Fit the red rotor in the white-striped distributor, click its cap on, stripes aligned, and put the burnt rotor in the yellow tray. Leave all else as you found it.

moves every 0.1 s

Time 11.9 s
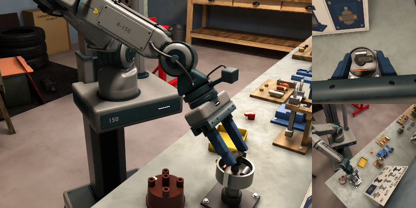C526 R537588374551577461440500420050e435513437

R500503500
hold
R500500500500500500460
hold
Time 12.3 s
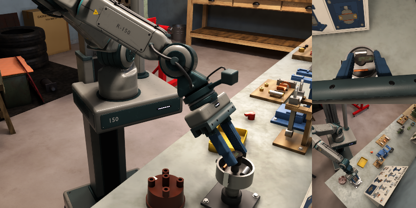C526 R537589375551577461440500420038e435514437

hold
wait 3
R500494500
R500487500
R500480501500501500500
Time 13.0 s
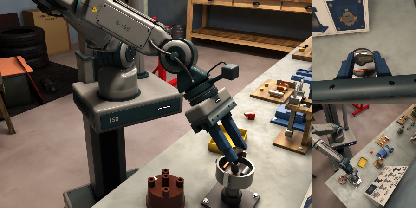C526 R537586375551577461440500420037e434513437

R500479505500502500500
R500490518500506500500e508476518
R500505530500511501500e522463528
R500516534500515501500e537457534
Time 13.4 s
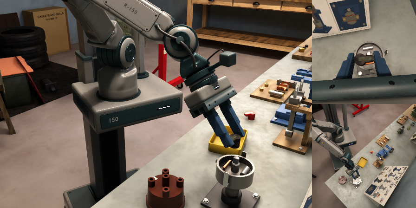C526 R537583381548577457433500426037e438503445

R499521533500517500500e543463532
R498524531500518500500e536477521
R498525530501519500500e526493505
R498527529501520500500e519504492
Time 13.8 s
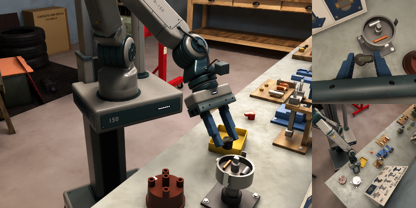C526 R536592395535577446416500445037e453493454

R498529528500520500500
R498532528500519500500
R498535526500517501500
R498532518500512501500
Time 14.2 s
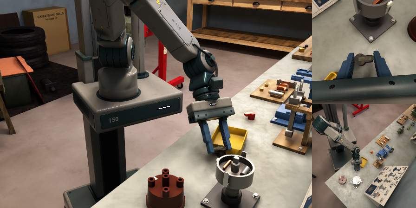C526 R536608408518577438404500472037e462499446

R499526509500507500500e515521479
R499518504500504500500e508517484
R500512501
R500507500
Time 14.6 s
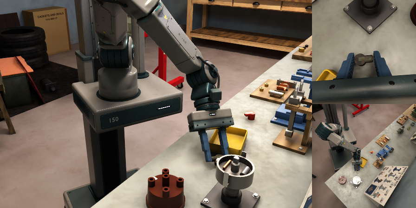C526 R535615409515576437403500477037e467506439

R500504500
R500502500
hold
hold
R500500500500500500500
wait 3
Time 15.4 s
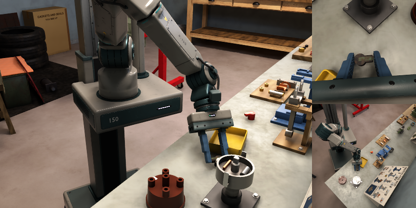C526 R535616409515576437403500477037e467507438

R500500500500500500514
hold
hold
hold
R500497500
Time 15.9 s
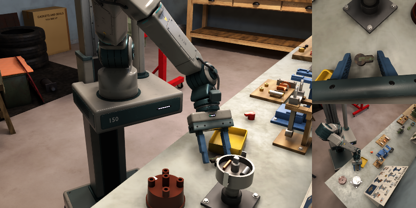C526 R535616409515576437403500477051e467507438

R500487500
R501477503501500500500
R506469512
R513468522e503477526
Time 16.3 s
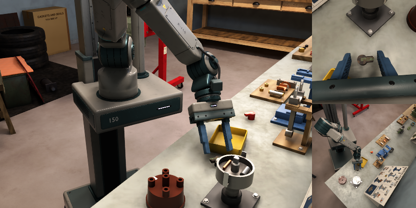C526 R536607411515577438403500477051e466500445

R521473534e512483522
R525480542e521488518
R527486547e527493514
R528490549500501501500e530498511
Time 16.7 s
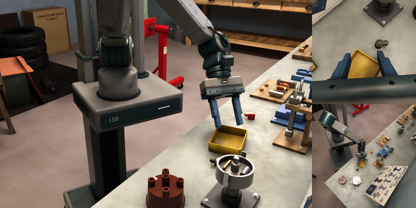C526 R546598428515577438403500477051e473494454

R529493549e533502509
R529496549e535505508
R528499549e538507507
R528501549500501500500e541511507
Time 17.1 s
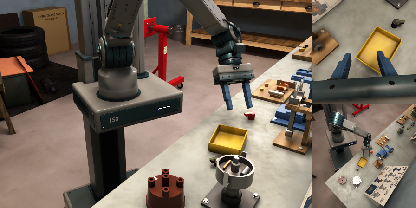C526 R558596449514577438403500478051e488495458

R529504549e544514509
R528509548e545517510
R524514542e543519510
R519517533e537520509
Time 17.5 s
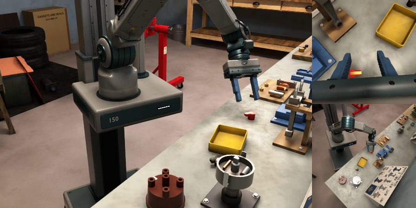C526 R570599470514577437402500479051e507502462

R512517521
R506514510
R502508503
hold
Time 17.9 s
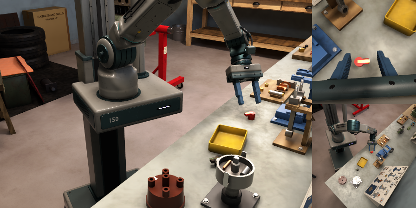C526 R573605475514577437402500479051e515507464

R500500500500500500500
hold
R500502500
R503509500
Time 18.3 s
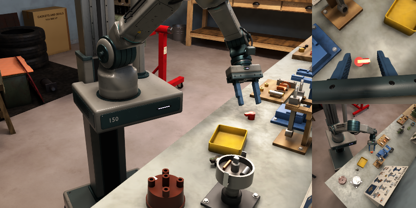C526 R573605475514577437402500479051e515508464

R505517500
R505520500501501500500
R502518500
R500512500
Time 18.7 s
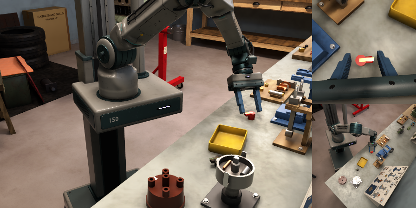C526 R575613475513577438402500480051e520513463

R500508500
R500505500
R500503500
hold
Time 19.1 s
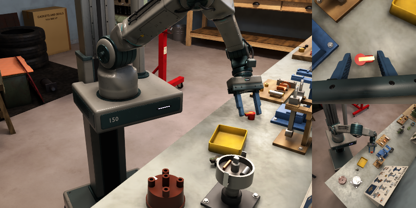C526 R575615475513577438402500480051e521514463

hold
R500500500500500500460
R500500500500500500460
R499500500500500500470
hold
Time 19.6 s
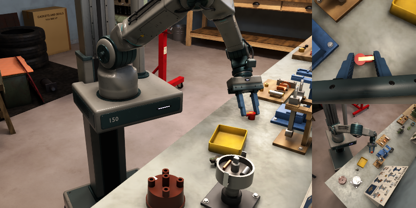C526 R575616475513577438402500480037e521514463

hold
hold
R500489499e494496498
R499478495500499500500
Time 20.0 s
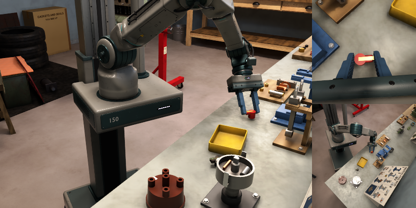C526 R575613475513577438402500479037e521514463

R494470482500497500500
R488468469500495500500
R484470459500493500500e450472487
R482474454500491500500e446475487
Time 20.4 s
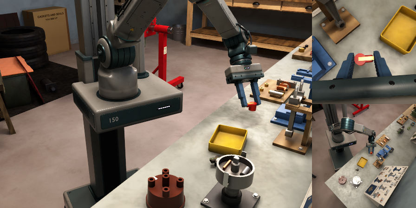C526 R570600461518577439404500471037e504503459

R482477452500490500500e444477491
R481478452500490500500e445479496
R481480452500489500500e446483498
R482482451500489500500
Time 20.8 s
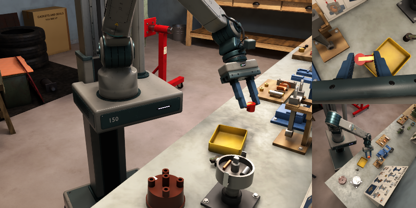C526 R562591440527577443410499456037e481494456

R482484450500488499500
R482484450500488499500
R481484450500488499500e456499497
R481485450500488500500e458504493
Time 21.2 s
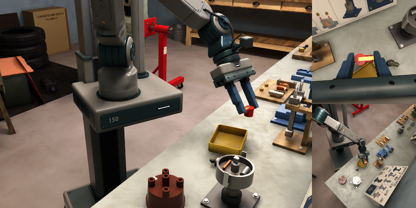C526 R554584419537577449419500441037e461491456

R481488450500488500500
R481489450500488499500
R481490449500489499500
R480491448500490500500e463529475
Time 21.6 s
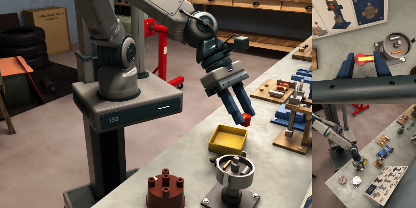C526 R547580400545577455429500430037e446496450

R480494448499490500500e465536471
R480498450499491500500e469538472
R483504458500494500500
R488509469500496500500
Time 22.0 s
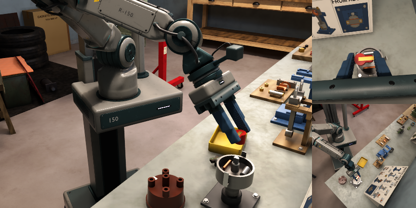C526 R538580378550578461438500421037e433512438

R493511483499497500500
R497511494
R500506499
R501502500
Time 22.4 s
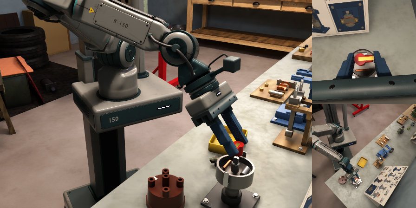C526 R537583375551577462440499420037e431516435

R500500500
hold
hold
R500502500
R500505500
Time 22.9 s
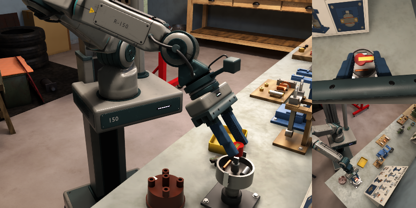C526 R537584375550577461440499420037e432516435

R500506500
R500506500
R500505500
R500506501
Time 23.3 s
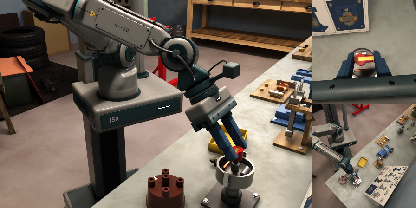C526 R537586375550577461440499420037e432517435

R500506501
R500505500
R500505500
R500505500
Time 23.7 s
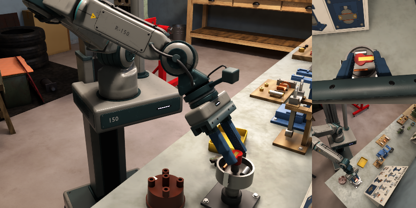C526 R537589375550577461440499420037e432517434

R500504501
hold
R500503500
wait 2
R500500500500500500500
hold
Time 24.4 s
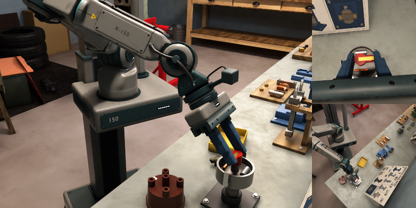C526 R537589375551577461440499420037e432517435

hold
hold
R500500500500500500512
hold
hold
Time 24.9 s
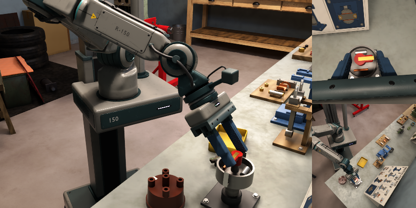C526 R537589375551577461440499420049e432517435

hold
R500497500
R500488500501500500500
R495482500501500500540
R485483501500501500540
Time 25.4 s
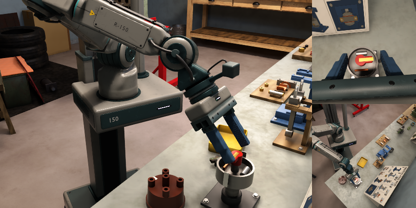C526 R536585375551577462440500420079e431516436

R472490501500504500531
R459500502500506500500
R451509502500507499500
R448516502500508499500e471494523
